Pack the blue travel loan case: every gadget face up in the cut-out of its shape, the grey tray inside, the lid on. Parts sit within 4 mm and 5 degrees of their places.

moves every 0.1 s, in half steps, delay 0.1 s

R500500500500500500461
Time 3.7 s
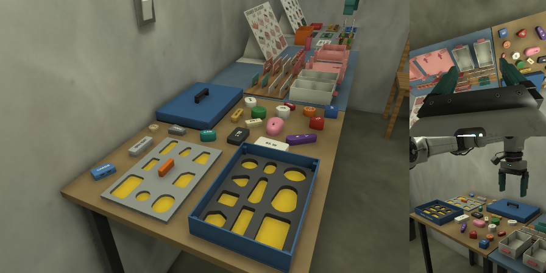C531 R621535513500600500448500415094e580488443

R493514493
R480534480
R463562464500498500500
R448588452500496500500
R439602443500494500500e497554410
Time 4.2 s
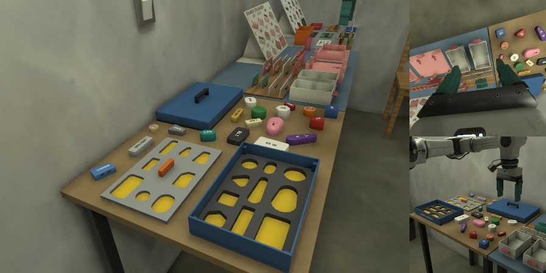C531 R615545508500600500448500414076e579493437

R437606441500492500500e503552409
R439606441500492500500e510552414
R439608443500492500500e517556421
R441610445500492500500e520552429
R445616448500492500500e523552441
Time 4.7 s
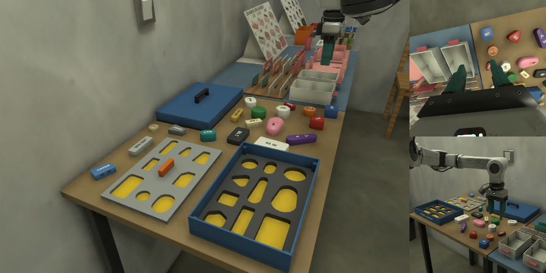C531 R599575492501600500455500411055e581508414

R455614457500492502500e525554455
R464610466500492502500e525552471
R477592477500494500500e520544483
R488566487e513530494
R498536496
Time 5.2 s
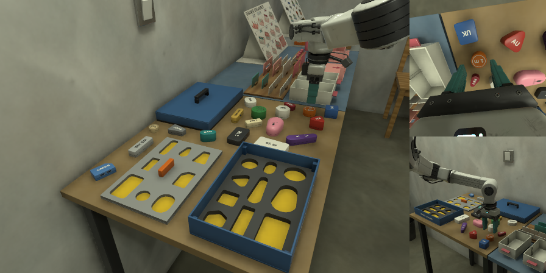C531 R589603483501600500460500408055e587522403

R498514500
R500502500
hold
hold
hold
R500512500500498500500
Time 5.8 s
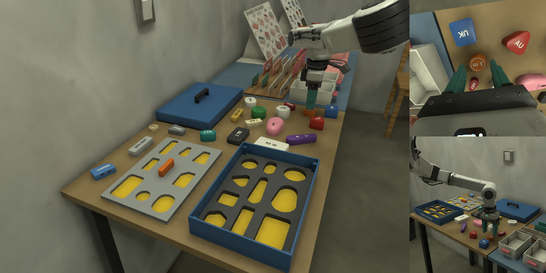C531 R589606483501600500460500408055e588524403

R498524500
R500528500
R500522500500500502480
R500514500
R500506500
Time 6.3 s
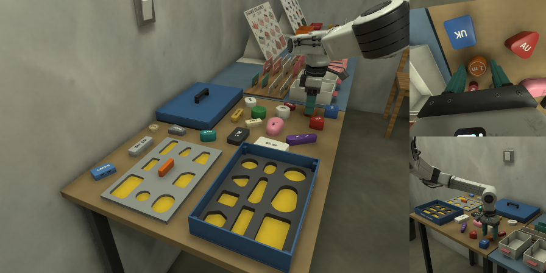C531 R589612483500600500461500408055e589527404

R500502500
hold
hold
hold
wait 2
R498474498500500500490
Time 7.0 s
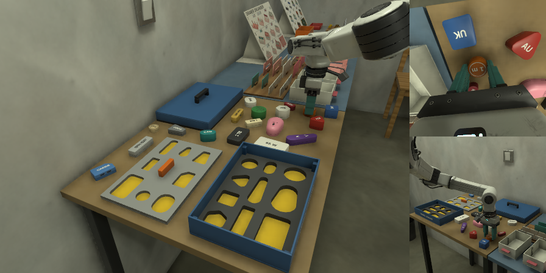C531 R588612483500600500461500408042e589528404

R491446491
R472424467e487448461
R451418441
R434432421500502500500
R423456409
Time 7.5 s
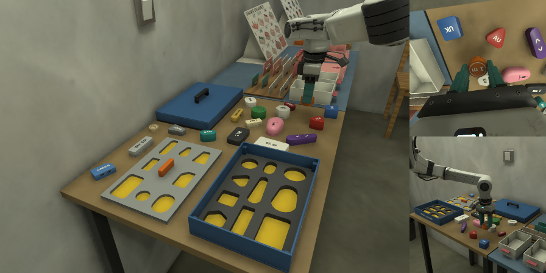C531 R581596474499600500461500408042e588518396

R416478401500502500500e521466427
R415490399500502500500e523472437
R415496399e524482447
R413498400498502500500e523488455
R413500400498504500500e520488463
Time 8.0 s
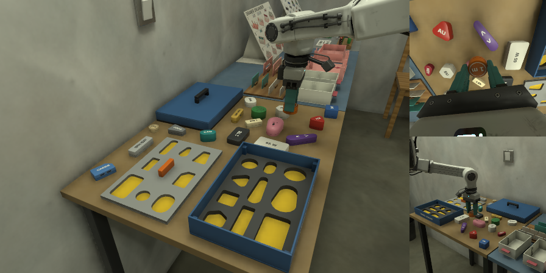C531 R559592447500600500459500409042e593510377

R415500399e517492472
R415498399500502502500e514496478
R415500399500504502500e509498487
R416502403
R421508409
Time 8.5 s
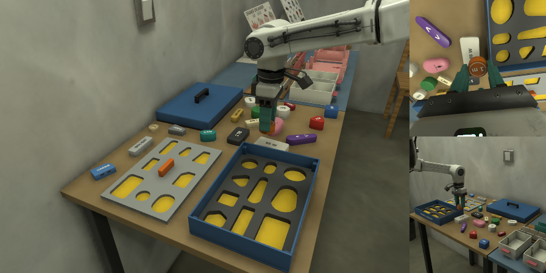C531 R536592420500600500456500410042e597509371

R442532432500502502500
R465556460498504502500
R486560484e493528525
R496546497e496520519
R500526502500500500500e497512510
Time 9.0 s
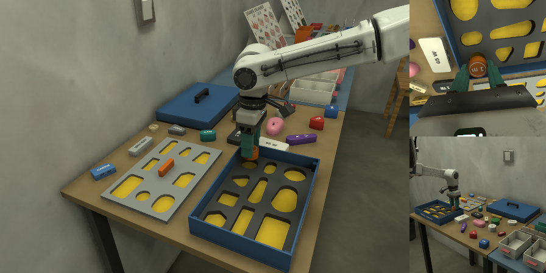C531 R525602407500600499455499411042e596515375

hold
hold
hold
hold
hold
R502508502
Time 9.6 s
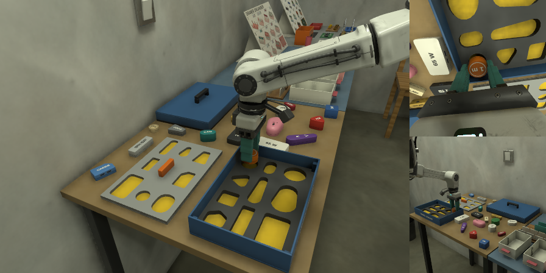C531 R525605407500600500455500411042e596516377

R502516502
R502522500
R500522500
R500518500
R500512500
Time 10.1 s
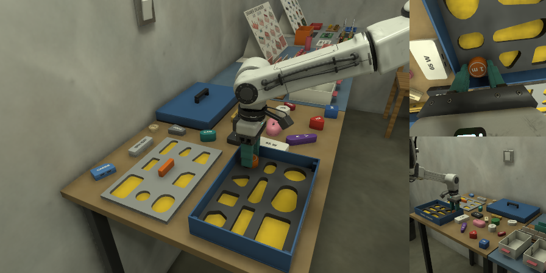C531 R525610407500600500455500411042e596519378

R500506500
hold
hold
R500500500500500500510
R500500500500500500506
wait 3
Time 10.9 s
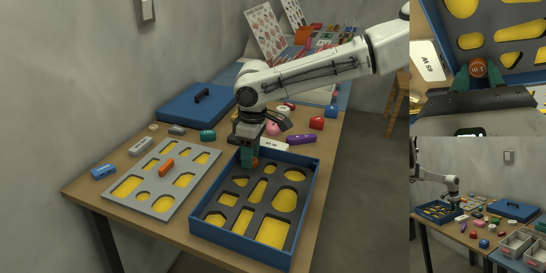C531 R525611407500600500455500411042e596520379

hold
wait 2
R500474500
R502444504
R511416511e504452465
R529408525500502500500e507442459
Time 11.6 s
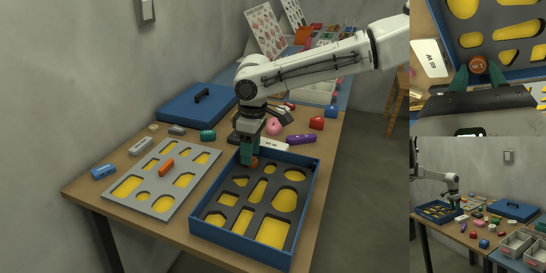C531 R525605407500600500455499411048e596517377

R556430544500504500500e511452460
R580464565500506498505
R596488577500506498500
R600496581502506498500
R602500582e503500496
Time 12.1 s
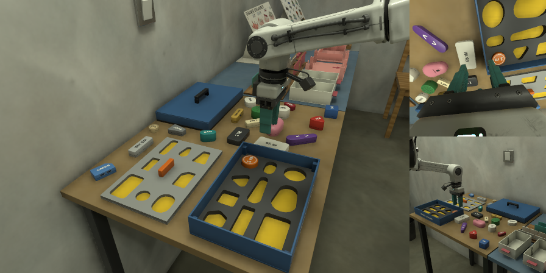C531 R541591421499600499451499413048e599508368

R603502584500504500500e495500507
R603502586500506500500e490506515
R603506584500506498500e485514526
R601514583500506498500e482520532
R598522581502506498500e481532543
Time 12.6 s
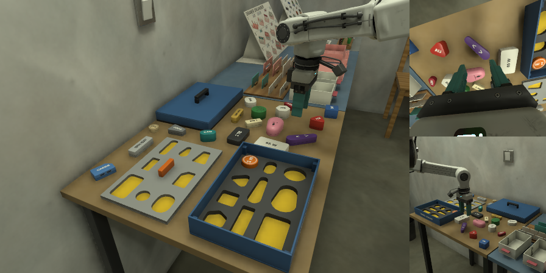C531 R568591443499600499448499415053e598509370

R587538570502506498500e483540546
R569552554
R542552533500502500500
R518540516500502500500
R505522505
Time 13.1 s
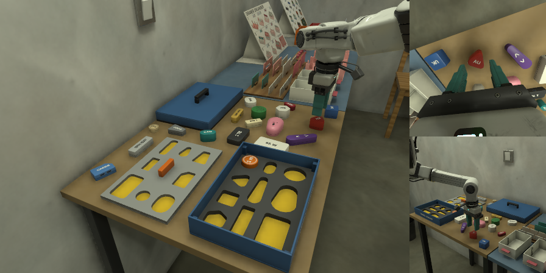C531 R588602459500600500444500417053e595519380

hold
R500500498
hold
hold
hold
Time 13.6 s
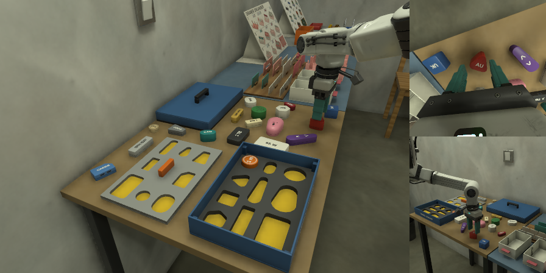C531 R588605460500600500444500417053e595521381

R500512500
R498524500
R500526500
R502520500500500500480
R500514500
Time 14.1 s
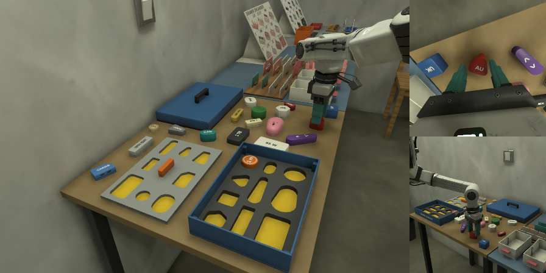C531 R588609460500600500444500417053e596523382

hold
R500502500
hold
hold
hold
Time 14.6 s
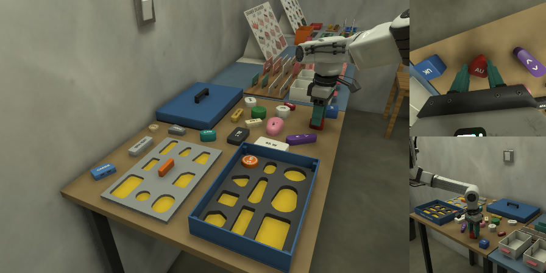C531 R588611460500600500444500417040e596524382

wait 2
R496472497500500500490
R486446488e492462483
R461430462500504500500e498444464
R436430439500508500500e506438451
R418446419500510500500e516444446
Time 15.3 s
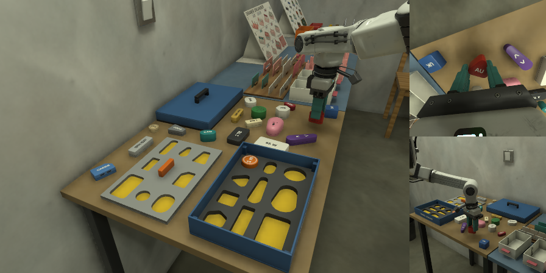C531 R584601456500600500443500418040e595518378

R409468412500514500500e522458449
R404486407500516500500e523470457
R404494407500516500500e519482470
R404498407500516500500e514486478
R402498407500518502500
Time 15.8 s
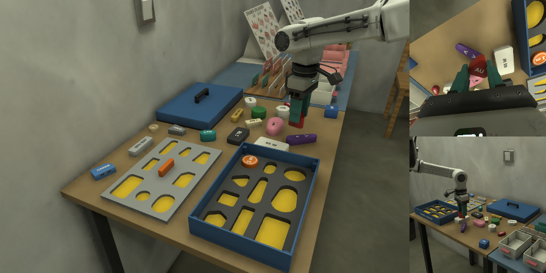C531 R560593433500600500433500426040e601507366

R402500405498518502500
R404502405498518502500
R404504407500516502500e488508516
R406512408500516502500e479512529
R411524416498516502500e473522544
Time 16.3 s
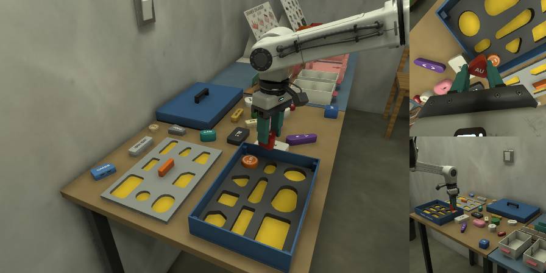C531 R534594407500600500422500437040e601508366

R425534430498514502500e470530554
R452540453498510502500
R477538477
R491524493
hold
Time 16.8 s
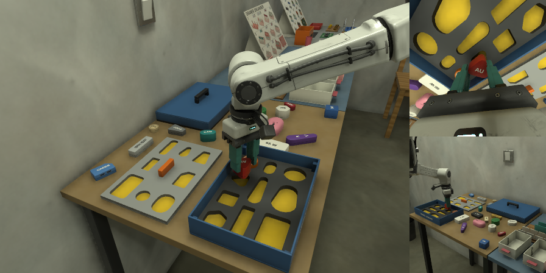C531 R518602391500600500416500446040e595515377

hold
R502500502
R502502502
R502508502
R500516502
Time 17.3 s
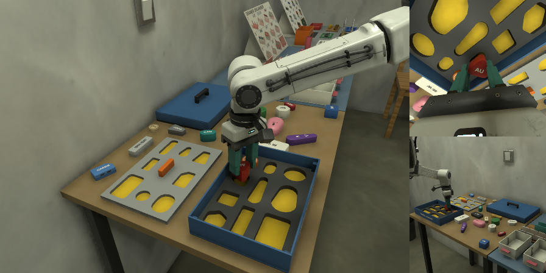C531 R518603391499600500416499446040e595515378

R500520500
R500522500
R500518500
R500514502
hold
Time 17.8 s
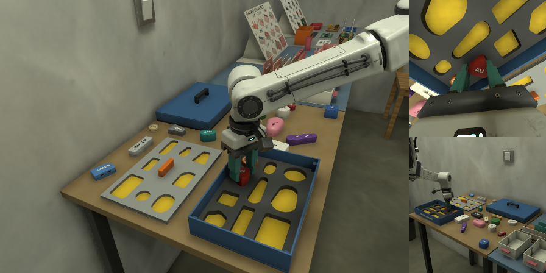C531 R518609391499600500416499446040e594519381

hold
R500500500500500500510
R500500500500500500506
hold
hold
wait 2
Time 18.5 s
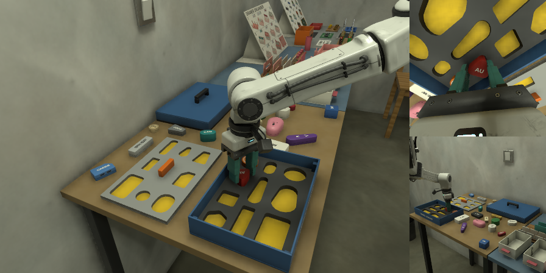C531 R518609391500600500416500446046e594519382

hold
hold
R500474500
R500446504500502500500
R506422517500508500500
R510414537500516500500e506444463
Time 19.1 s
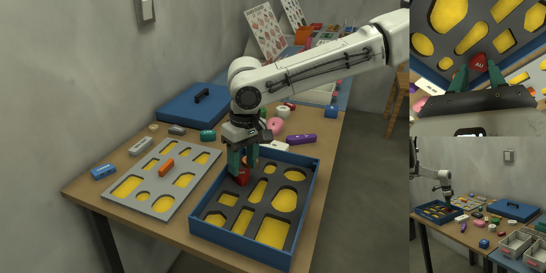C531 R518602392499600500415499447046e595516379

R520436568500528500500e498454480
R530468599500536498519e490474503
R534492619500544498500e484490520
R533496623500546498500e481494530
R535498623500546500500e478498537
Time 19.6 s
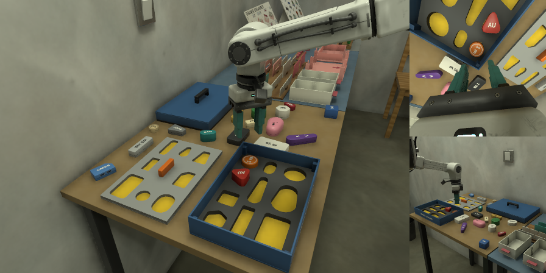C531 R524591415499600499403499475051e594507376

R535500623500546500500e475498545
R535500623502546500500e474502551
R535500625502546498500e473500560
R535502623500546498500e472504570
R535504623500546500500e475504574
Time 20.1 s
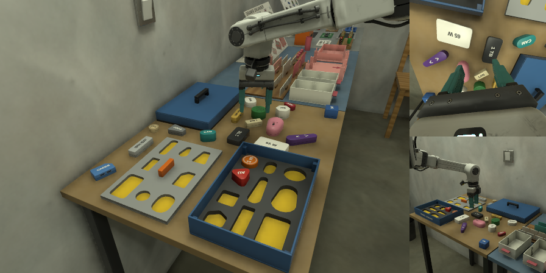C531 R533591448500600500402500518065e587506388

R535514621500546500500e479510579
R534524617500544500500e482518587
R528542601500540500500e491528580
R521554578502532500500e498534569
R513552545502520500500
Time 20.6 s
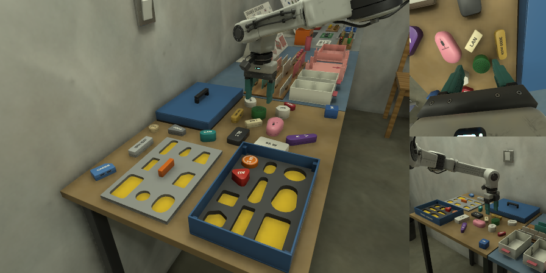C531 R542598478500600499417500555065e582510410

R506540519500510502500
R502522504500504502500
R500506502
hold
hold
R500510500
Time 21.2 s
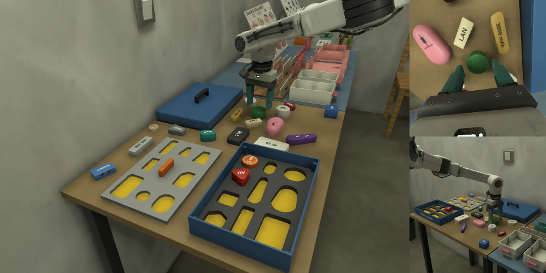C531 R543605482500600500421500561065e582516417

R500520500
R500524500
R500518500500500500480
R500510500
R500506500
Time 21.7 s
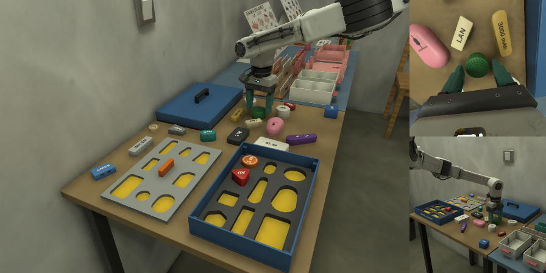C531 R543610482500600500421500561065e583518418

hold
hold
hold
hold
hold
R502474498500500500490
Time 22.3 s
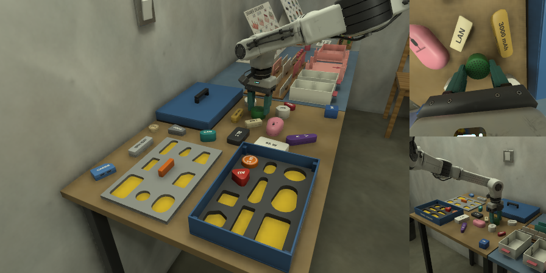C531 R543611482500600500421500561052e583519418

R501446492
R503418471500502500500e488448453
R506406447500504500500e491436429
R508416416500506500500e503444407
R511438394500508498500e517458393
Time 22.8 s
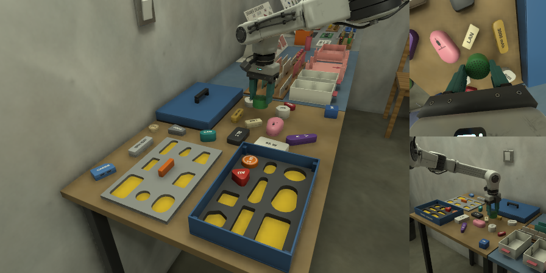C531 R543595477499600500422499562052e582509408

R514460380500510498500e527468392
R513478374500512498500e538478393
R513490372500512498500
R513498372500510498500e558510398
R513500372500510500500e565514404
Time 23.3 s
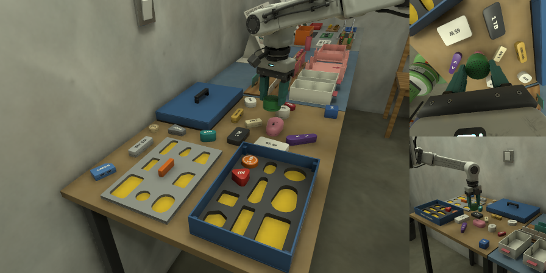C531 R547586445500600500428499570052e590501380

R513500372500510500500
R513498372498512500500
R513500374498512500500
R512510382500510500500
R512526396500510500500e553506455
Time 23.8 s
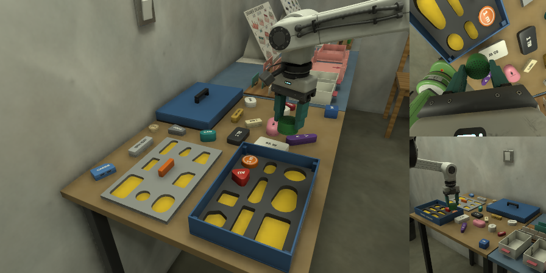C531 R550586411499600500436499577052e608502357

R508554429500510500500e530522480
R503574461500508500500e510538501
R502570486
R502548496498502500500
R500522500
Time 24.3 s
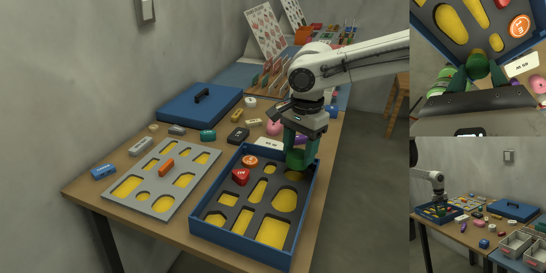C531 R552600395500600501441499581052e616509352

hold
R500498502
hold
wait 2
R500508500
R500516500
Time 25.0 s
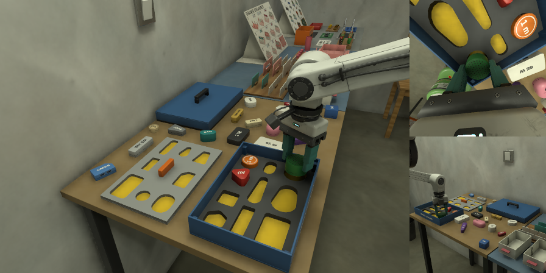C531 R552603394500600500442500581052e615511353

R500522500
R500522500
R500518500
R500512500
hold
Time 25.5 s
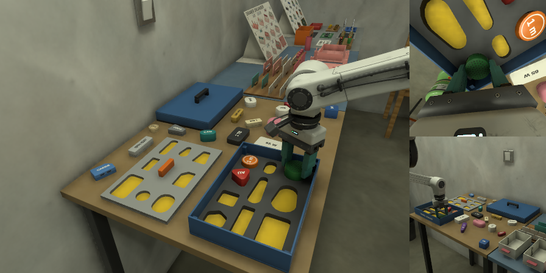C531 R552609395500600500442500581052e615515354

hold
R500500500500500500510
R500500500500500500506
hold
hold
hold
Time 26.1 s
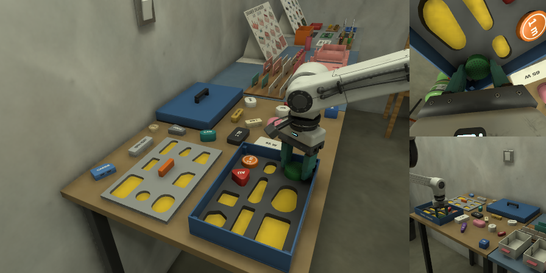C531 R552609395500600500442500581058e615515354

hold
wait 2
R502472500
R502442504
R504426514500504500500e498454486
R506428530500512500483e491452493
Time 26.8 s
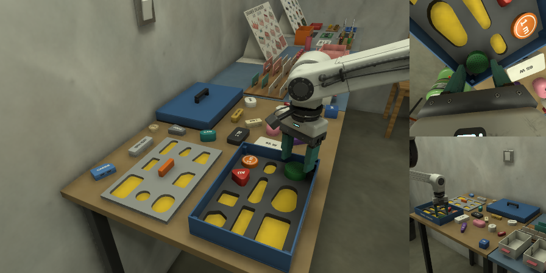C531 R552601395499600500442500582058e616512353

R516454567500522500500e475468511
R527484606500530498500e463492529
R533506627500536498500e451508546
R533516627500536500500e446514557
R530532615500536500500e451524560
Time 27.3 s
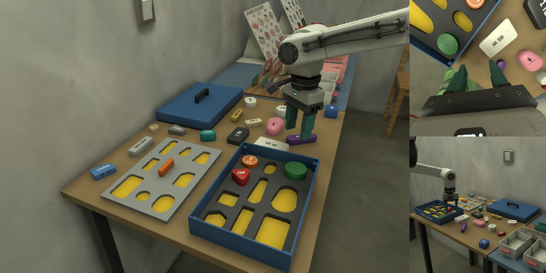C531 R558595419500600500464500593046e608506358

R524544598502534500500e459532559
R516548563502526500500
R508542529500516500500
R503524508
hold
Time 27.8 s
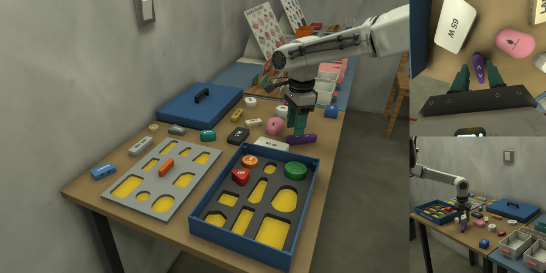C531 R562606437500600500487500599041e599513370

hold
hold
R500512500
R498526500
R500530500
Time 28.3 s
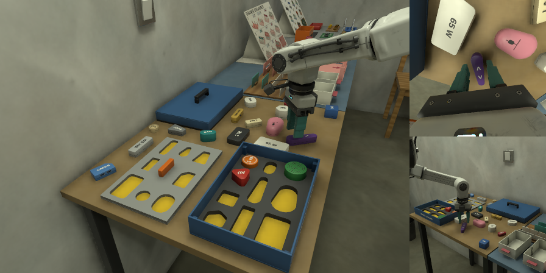C531 R562608437500600500487500599041e599514371

R500524500500500500480
R500514500
R500506500
hold
hold
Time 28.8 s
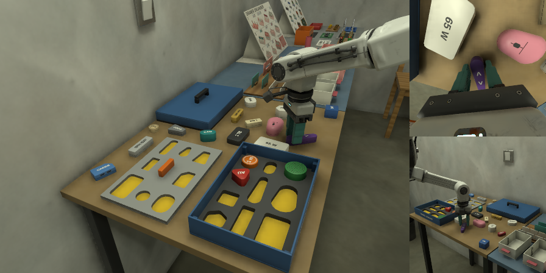C531 R562612437500600500487500599032e599518372

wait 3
R500500500500500500490
hold
hold
R497472494
R490444483500494500500
R470428453500480500500
